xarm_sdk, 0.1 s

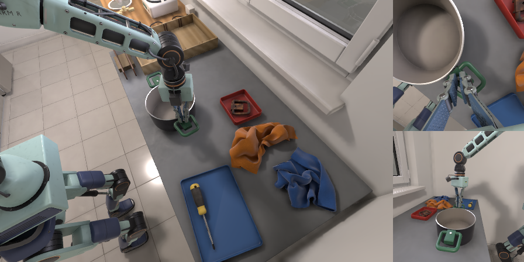R 559 -13 116, 0 1 -100, 85 -53 0, 7. Base. Camera 436 -413 680, 20 49 -85, 87 -49 -7
arm.set_servo_cartesian([559.4, -12.6, 116.1, -179.8, -0.2, 57.9])
arm.set_gripper_position(45)
base.move(0.0, 0.0, 0.0)

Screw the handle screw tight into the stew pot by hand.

arm.set_servo_cartesian([558.1, -13.3, 114.6, -179.5, 0.5, 34.9])
arm.set_gripper_position(0)
